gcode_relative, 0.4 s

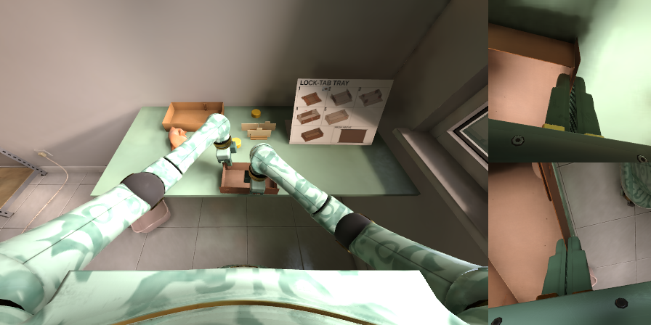R 419 -35 808, 2 10 -99, -100 2 -2, 0. L 540 64 819, -1 -12 -99, 100 -1 -1, 3. Base. Head 0 54. Camera 129 0 1393, 58 0 -81, 0 -100 0

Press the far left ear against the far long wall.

T2 G91 G1 X0.0 Y0.0 Z0.0 A0.0 B0.2 C0.0 S0.0
